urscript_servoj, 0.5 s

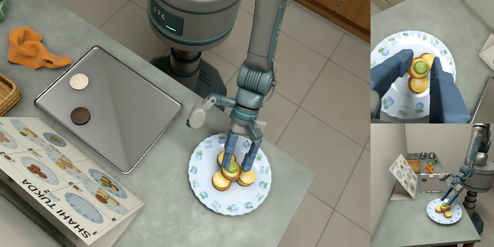R joints -56 46 115 -132 27 -29, 450 474 913, 60 29 -74, 52 -85 9, 39. Torso joints 262. Camera 761 487 1745, -36 -19 -91, -63 77 8
servoj([-0.9808, 0.8069, 2.0011, -2.3024, 0.4763, -0.5060])
rq_move(145)
set_torso([0.262])

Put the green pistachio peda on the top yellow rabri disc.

servoj([-1.0283, 0.6389, 2.1440, -2.1865, 0.4754, -0.5794])
rq_move(0)
